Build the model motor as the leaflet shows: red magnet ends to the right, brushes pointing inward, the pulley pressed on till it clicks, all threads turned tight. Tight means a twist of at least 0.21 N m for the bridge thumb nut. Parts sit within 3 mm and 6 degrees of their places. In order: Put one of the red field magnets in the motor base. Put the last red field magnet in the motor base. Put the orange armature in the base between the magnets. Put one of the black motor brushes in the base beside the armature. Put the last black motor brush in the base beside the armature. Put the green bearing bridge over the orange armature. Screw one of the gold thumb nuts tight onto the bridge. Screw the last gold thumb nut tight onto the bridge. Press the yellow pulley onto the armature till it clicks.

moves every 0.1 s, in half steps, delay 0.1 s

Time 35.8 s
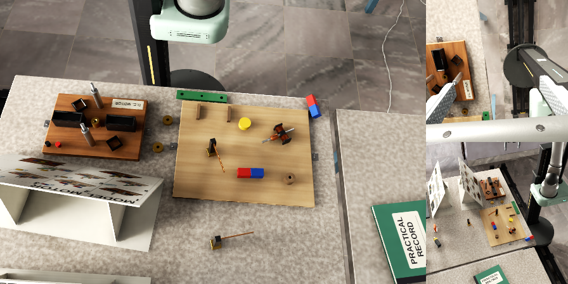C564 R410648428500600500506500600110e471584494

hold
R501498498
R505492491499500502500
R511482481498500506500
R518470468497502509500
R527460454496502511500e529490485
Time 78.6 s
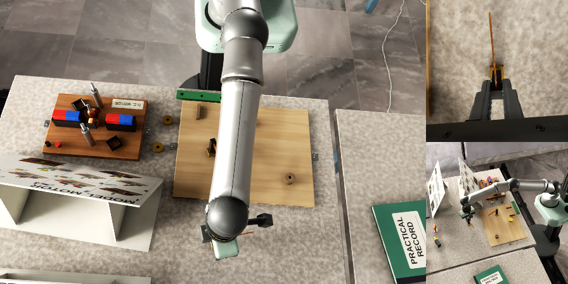C564 R516719292500600500521500402013e524641380

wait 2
R500474500
R500444500
R500412500
R497394501
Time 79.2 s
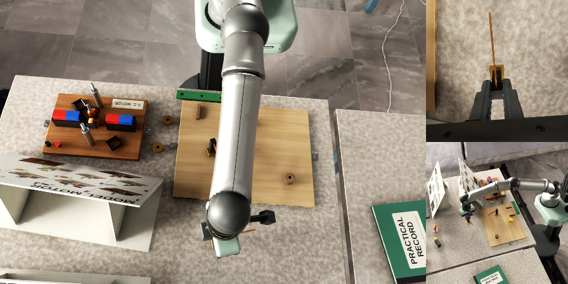C564 R516711292500600500521500402013e524639381

R491384507500494500500
R478390520501482498500
R453420545501462498500
R430452567502444501500
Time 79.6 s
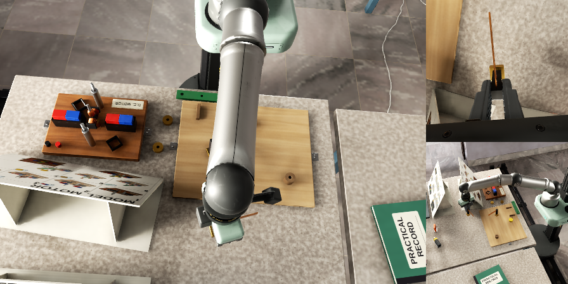C564 R512687295500600499532499405013e522631385

R419474580502432501500e455408569
R415488580500428500500
R412492584500428500500
R413492584500428500500
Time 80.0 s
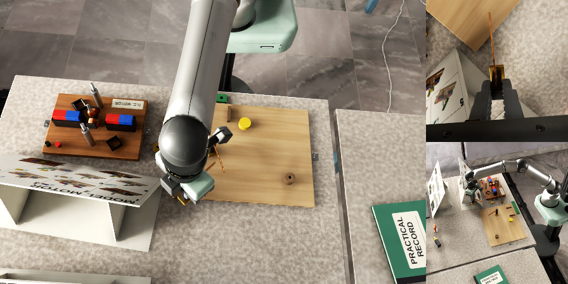C564 R493682313500600499575500433013e513611399

R414492582502428501500
R414492582502428501500
R414492582500426500500
R412492584500426500500
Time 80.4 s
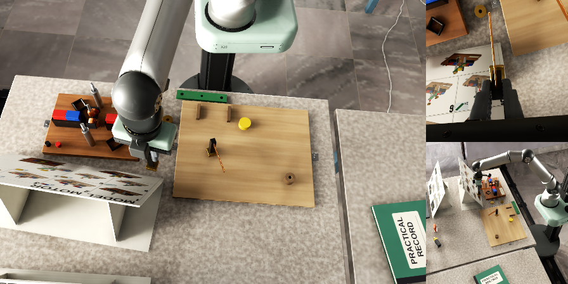C564 R474680331500600500599500483013e503601413

R412492584502428501500
R414496582502428501500
R421512576500432500500
R430532567500442500500
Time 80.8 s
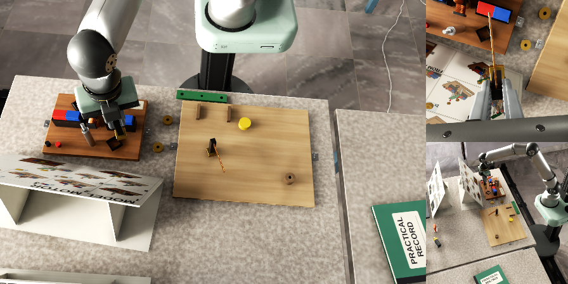C564 R455679350500600500593500538013e495595426

R455556544500460500500
R478574522500480500500
R491582507
R497582503500498500500
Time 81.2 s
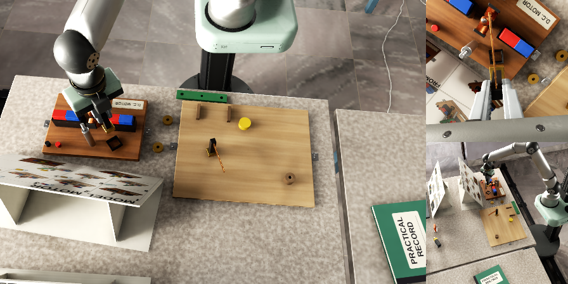C564 R446693358500600500580500560013e489596429

R500570500
R500552500
R500528500
hold
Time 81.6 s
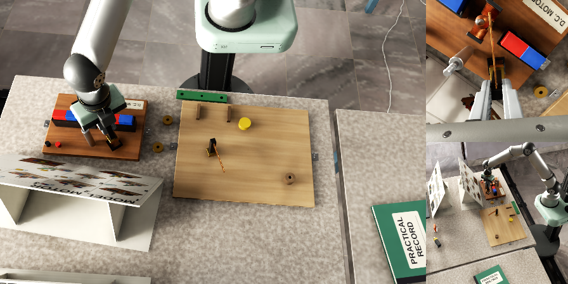C564 R446707358501600500580500560013e485600425

hold
hold
R500502500
R500506500501500503500
R500510500
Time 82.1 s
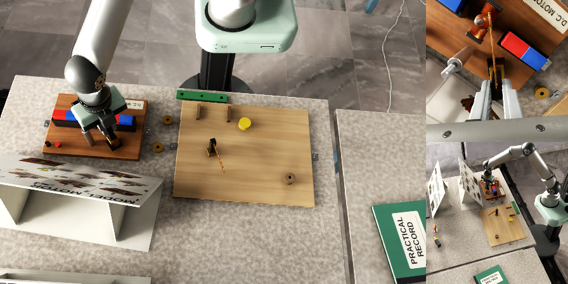C564 R446708358500600500580500560013e485601425

R500510500
R500510500
R500510500
R500510500
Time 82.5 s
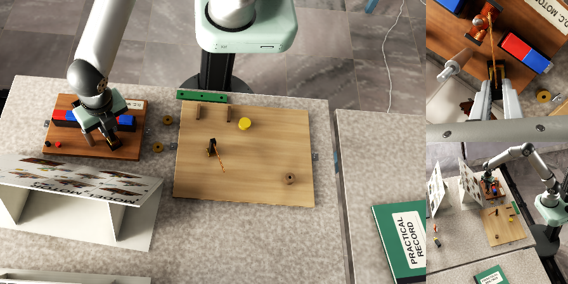C564 R446710358499600500580500560013e484602424

R500510500
R500510500
R500510500
R500510500
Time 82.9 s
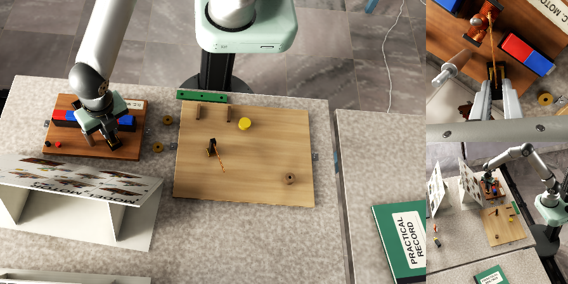C564 R446713358499600500580500560013e484603423

R500510500
R500508500
hold
hold
R500500500
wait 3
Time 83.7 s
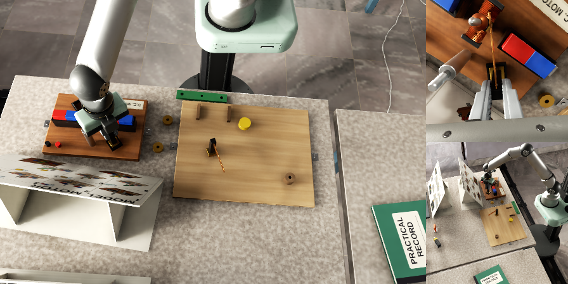C564 R446714358499600500580500560013e483603422

R500500500500500500514
hold
hold
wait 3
R500476500
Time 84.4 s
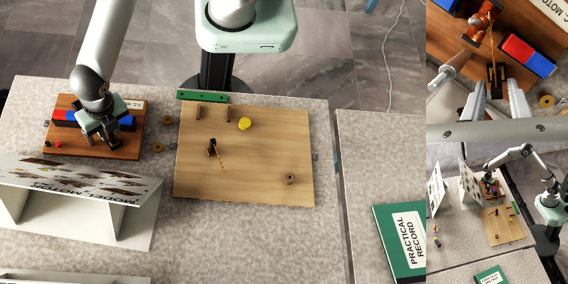C564 R446714358499600500580500560027e483603422

R500452500
R500444500
R500452500
R500472500
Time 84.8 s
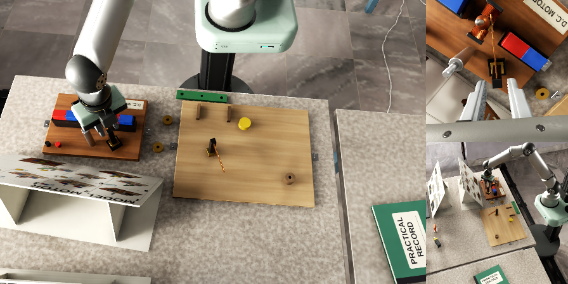C564 R446706358499600500580501560027e486600425

hold
hold
R500500500
B500501500
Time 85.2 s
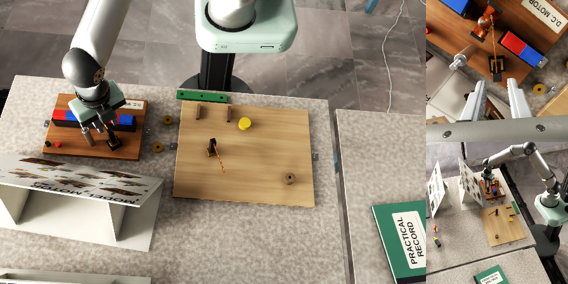C564 R446702358499600500580500560027e486599426

B501508500
B502521500
B503536500
B505547500
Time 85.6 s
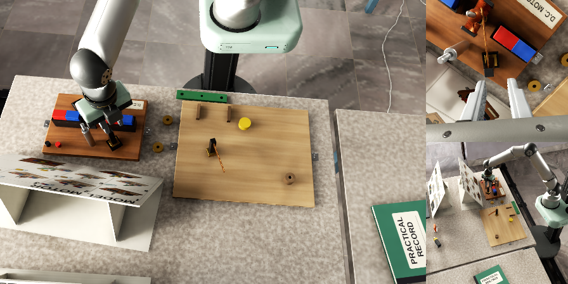C564 R452702358500600500580500560027e490599426

B506554500
B506557500
B505555500
B505549500
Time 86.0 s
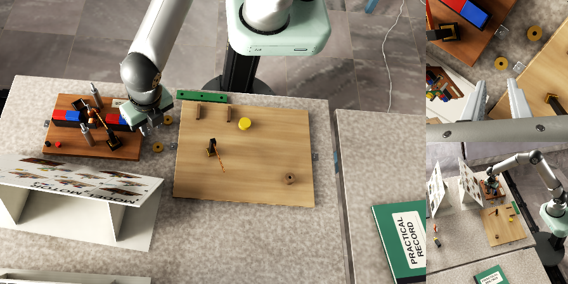C564 R476702356499600500580501560027e514599424

B504538500
B502525500
B501510500
hold
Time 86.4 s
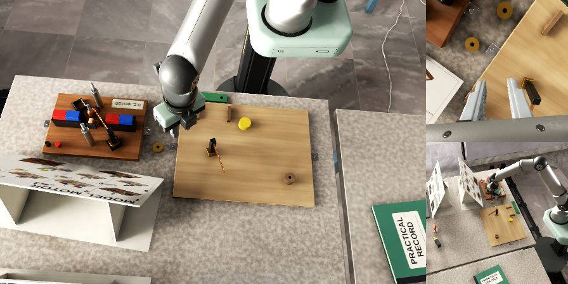C564 R492702356499600500580501560027e531599424

hold
hold
hold
hold
R526494498500510500512
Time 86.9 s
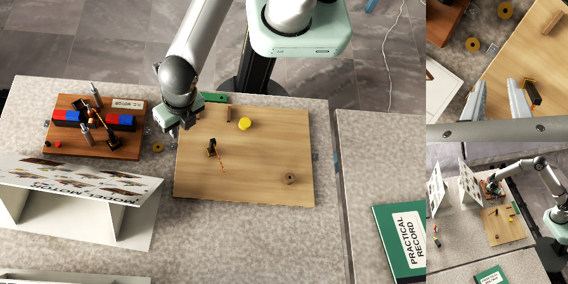C564 R491702356499600500580500560027e531599424

R554486496498520499500
R582476495498530499500
R593476494499536497500
R576492495499528497500
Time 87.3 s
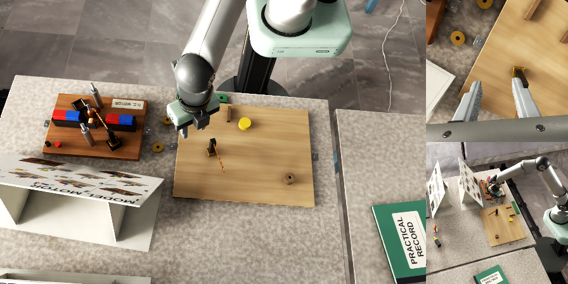C564 R502699355500600499588501548039e538595425

R545508499500518500500
R517510500
R506504500
hold
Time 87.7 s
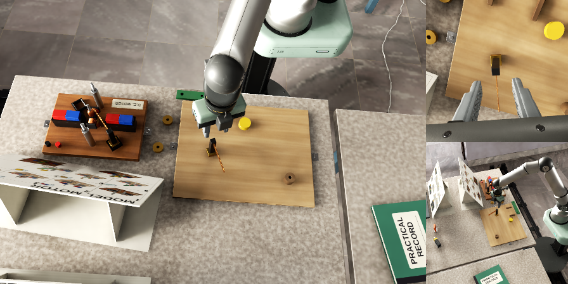C564 R513699355500600499594501534039e544592426

hold
R498518499501502498500
R496538499
R496546499
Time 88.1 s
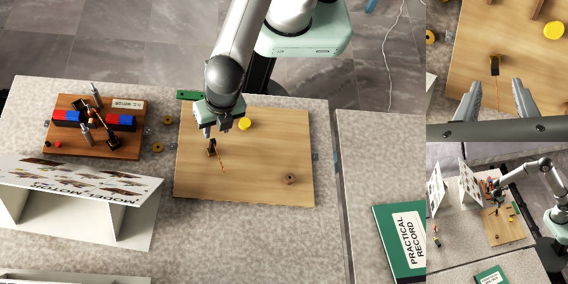C564 R513701355500600499594500534039e544593425

R497546501
R498542499
R500538500
R500532500
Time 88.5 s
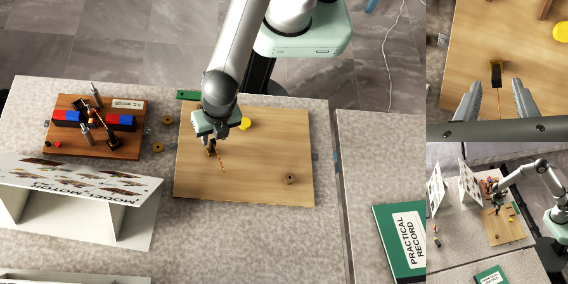C564 R513711354501600499594500533039e541597420

R500526500
R500516500
hold
hold
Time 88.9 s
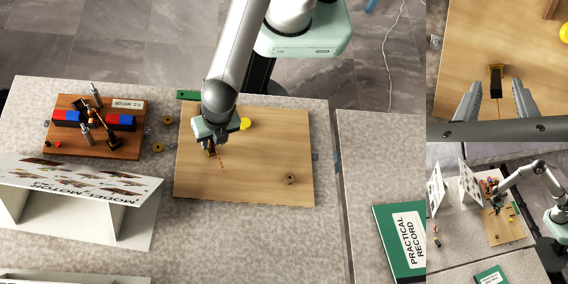C564 R513716354501600499594500534039e539599418

hold
hold
R500500500502500501461
hold
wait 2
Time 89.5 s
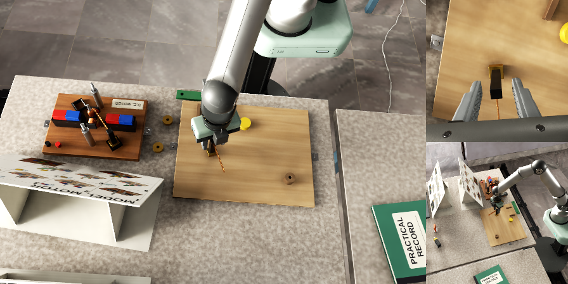C564 R513716354500600500594500534039e540599418

hold
hold
hold
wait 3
R497474501
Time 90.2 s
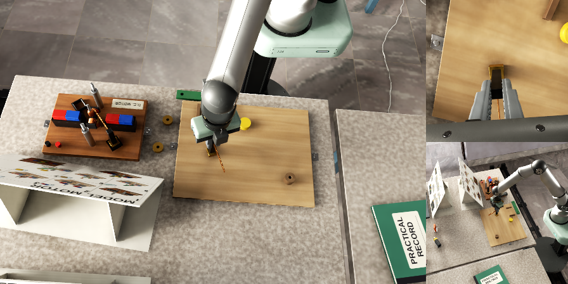C564 R513716354500600500594500534013e540599418

R492448504
R466432512500498500500
R435430522500494500500
R411442530500492500500
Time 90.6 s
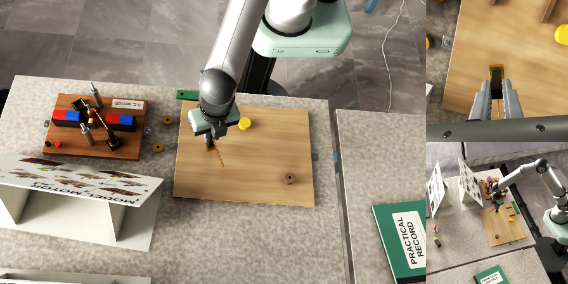C564 R509707355500600500594500534013e541596422

R396458536500490500500
R389468538500490500500
R389468540500490500500
R391468538500490500500
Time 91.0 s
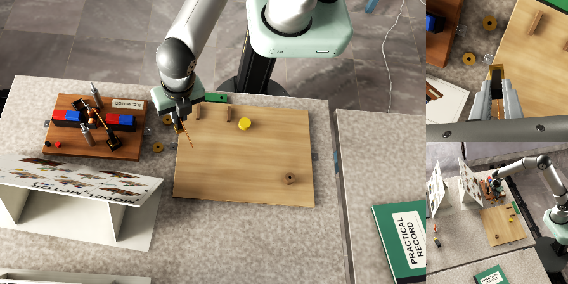C564 R487696363500600500591500541013e534595428

R391468538500490500500
R389468538500490500500
R389468538500490500500
R389468538499490502500
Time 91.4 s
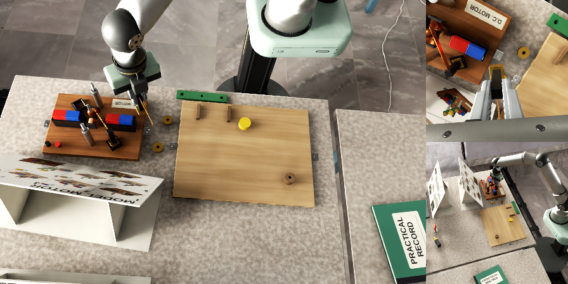C564 R463689371501600500588499548013e523600431

R391468538499490502500
R391468538500490500500
R391472538500490500500
R399494535499490502500
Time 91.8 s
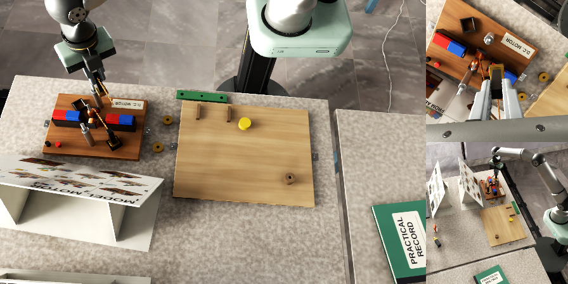C564 R438682380501600500584499555013e510610432

R411522530499492502500
R440552519
R471574509500498500500
R491584501
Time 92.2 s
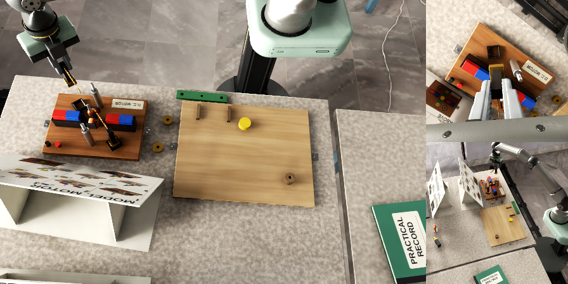C564 R420686387501600500580499559013e498625432

R498584499
R500570500
R502552501
R502528501
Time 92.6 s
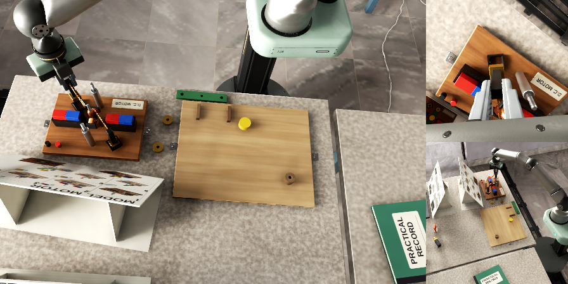C564 R418703387501600500580499560013e495630431

hold
R500498500
hold
hold
R498504499
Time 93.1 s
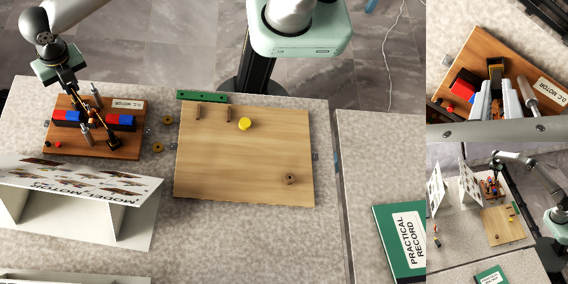C564 R418707387501600500580500560013e495630431

R496508499
R496510499
R500510500
R500510500
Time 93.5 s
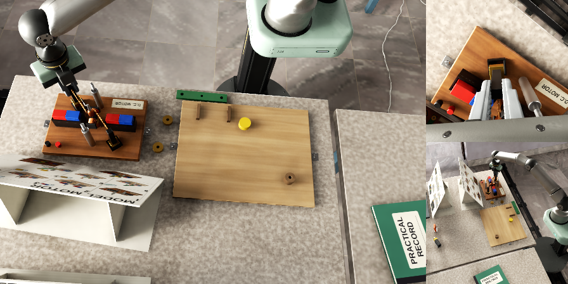C564 R418709387501600500580500560013e494632431

R500510500
R500510500
R500510500
R500510500
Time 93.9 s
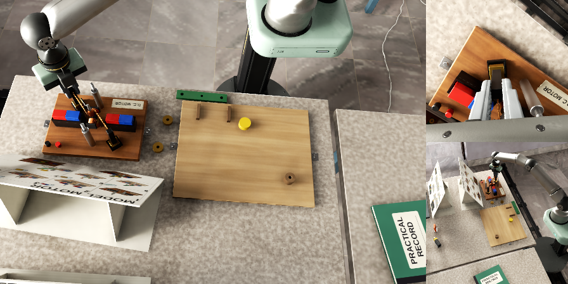C564 R418711387501600500580500560013e494632431

R500510500
R500510500
R500512500
R500508500
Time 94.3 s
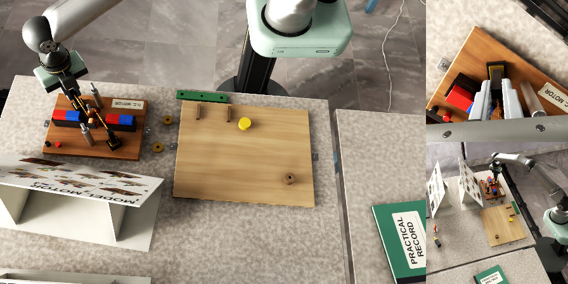C564 R418714387501600500580499560013e494633431

hold
hold
R500500500
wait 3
R500500500500500500514
hold
hold
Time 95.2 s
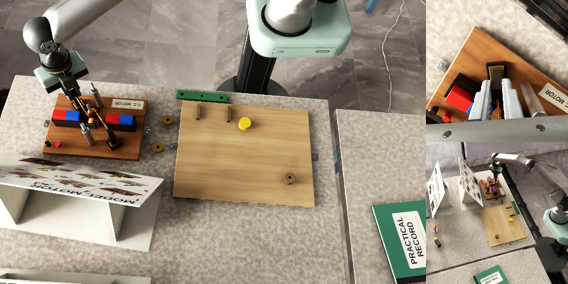C564 R418714387501600500580500560025e494633431

hold
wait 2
R498476499
R500448500500498500500
R510416501499496502500
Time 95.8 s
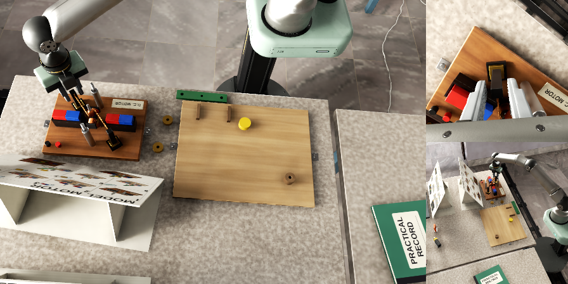C564 R418712387501600500580499560027e494633431

R526402505500492500518
R563422513500478500500
R596460521500466500500
R613486527500460500500
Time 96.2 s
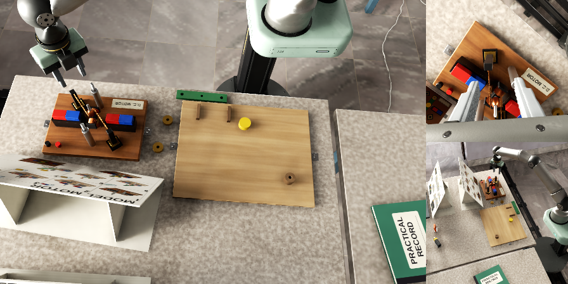C564 R425694388500600499574500567045e501619434

R618504526501458498500
R620512527501458498500
R620512525500458500500
R620512527502460501500
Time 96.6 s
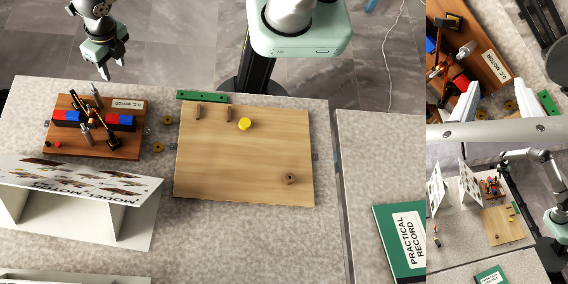C564 R451693394500600499550501587045e518599444

R620514527503460499500
R616522526501460498500
R604534524501464498500
R573554517501474498500
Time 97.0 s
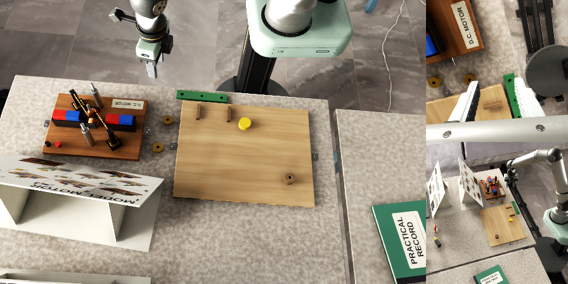C564 R477697400499600500520500598045e533588450

R540572507501486498500
R516570503501494498500
R506552502
R500528500
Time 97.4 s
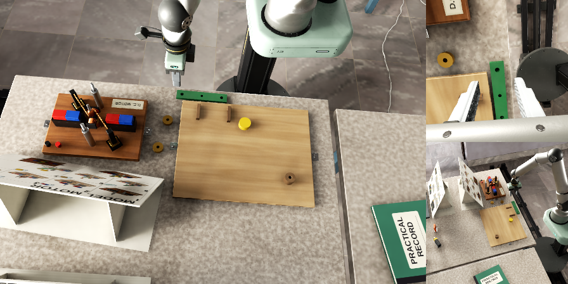C564 R488711403500600500507500600045e533589449

hold
R500500500
hold
R500504500
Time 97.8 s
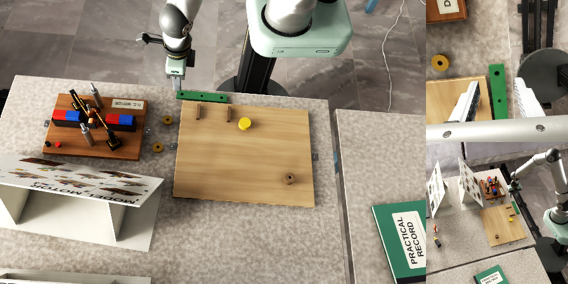C564 R488714403500600500507500600045e530590448

R500518500
R498536499
R498546499
R498546499
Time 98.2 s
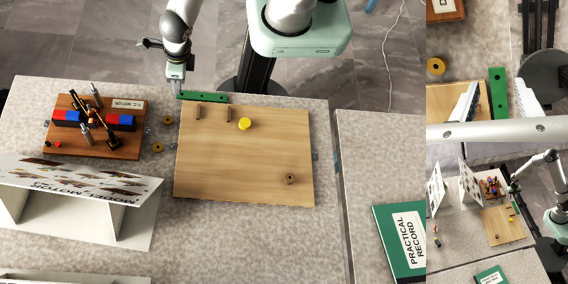C564 R488720402500600500507500600045e528592446

R500542500499500502500
R500538500
R500532500
R500528500
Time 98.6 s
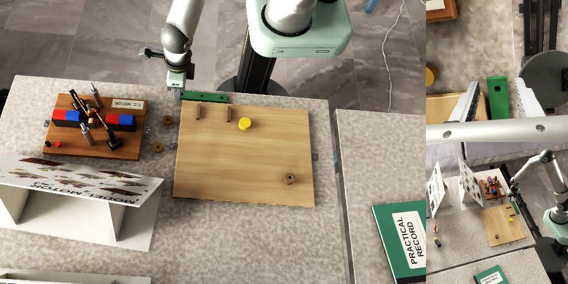C564 R488729403500600500507500600045e523596442

R500516500
hold
hold
R500500500500500500460
R500500500500500500460
